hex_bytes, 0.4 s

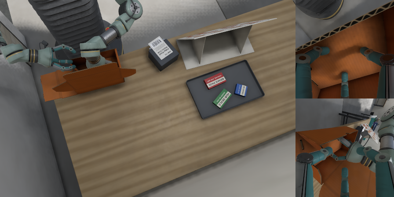R -341 1027 474, 87 47 11, 49 -86 -17, 65, tips 0 -41 147, 35 20 146, -35 20 147. L -226 1140 464, 0 100 0, 93 0 37, 83, tips 0 49 146, 43 -23 145, -44 -25 146. Base. Camera 1956, 2 96 27, 100 -2 0

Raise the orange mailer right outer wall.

97B53449A7DD7E87EA8B580080D7F28008008008008008008027FB7FE80080080064B800800800800800800800800800800800800
